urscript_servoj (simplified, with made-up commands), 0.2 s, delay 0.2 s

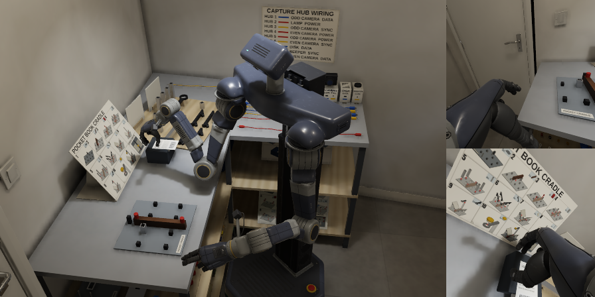R joints 10 30 41 120 -22 -102 -14, 338 -492 147, -2 -5 -100, 57 -82 3, 38, tips 15 20 124, 24 73 126, 6 74 125, -10 41 65, -21 39 59. L joints 52 17 -36 105 56 -74 -8, 502 175 117, 15 -58 -80, -95 15 -28, 96, tips 15 12 123, 23 -106 124, 6 -106 125, -10 -40 66, -21 -39 60. Torso joints 557. Base. Camera 925 1011 1260, -44 -67 -60, -82 57 -5
right: servoj([0.1814, 0.5296, 0.7226, 2.1029, -0.3879, -1.7769, -0.2369])
right: rq_move(153)
right: set_thumb([0.015, 0.020, 0.124])
right: set_index([0.024, 0.073, 0.126])
right: set_middle([0.006, 0.074, 0.125])
right: set_ring([-0.010, 0.041, 0.065])
right: set_little([-0.021, 0.039, 0.059])
left: servoj([0.9056, 0.2942, -0.6267, 1.8290, 0.9773, -1.2926, -0.1469])
left: rq_move(0)
left: set_thumb([0.015, 0.012, 0.123])
left: set_index([0.023, -0.106, 0.124])
left: set_middle([0.006, -0.106, 0.125])
left: set_ring([-0.010, -0.040, 0.066])
left: set_little([-0.021, -0.039, 0.060])
set_torso([0.557])
set_base([0.000, 0.000, 0.0000])

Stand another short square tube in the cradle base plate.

right: servoj([0.4568, 0.6499, 0.8222, 1.9931, -0.2373, -1.7853, -0.4462])
right: set_little([-0.021, 0.039, 0.058])
left: set_ring([-0.010, -0.041, 0.066])
left: set_little([-0.021, -0.039, 0.061])
set_base([0.000, 0.000, 0.0003])
